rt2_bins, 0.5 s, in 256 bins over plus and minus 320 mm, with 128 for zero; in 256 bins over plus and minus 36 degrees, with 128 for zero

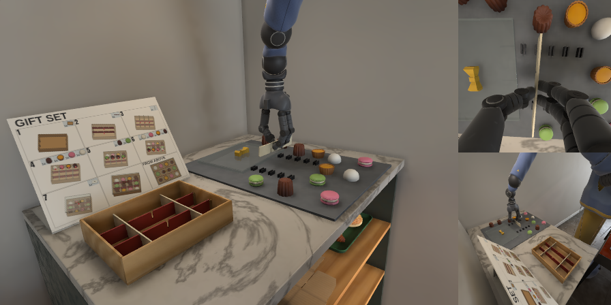R -26 -992 951, 0 -1 -100, -56 83 -1, 0, tips 0 -8 176, 15 11 177, -15 11 178. Base. Camera 308 -107 1225, -18 -94 -30, -98 21 -6

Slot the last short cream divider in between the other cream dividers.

0 149 143 128 130 129 158 255 128 128 128 128 128 128 128 128 128 128 128 128
